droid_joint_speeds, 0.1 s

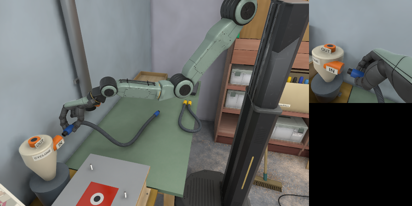R joints -30 32 72 -14 -53 44, 763 377 295, 23 34 -91, 97 -10 21, 22, tips 20 36 148, 31 76 150, 8 77 149, -13 52 68. Torso joints 831. Base. Camera 236 980 838, 19 -84 -52, -98 -21 -1

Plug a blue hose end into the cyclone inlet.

[-0.07, 0.08, -0.13, -0.03, 0.03, 0.11, 0.94, 0.000, 0.000, 0.000, 0.000, 0.000, 0.000, 0.000, 0.000, 0.000, 0.000, 0.000, 0.000, 0.000, 0.000, 0.000, 0.00]
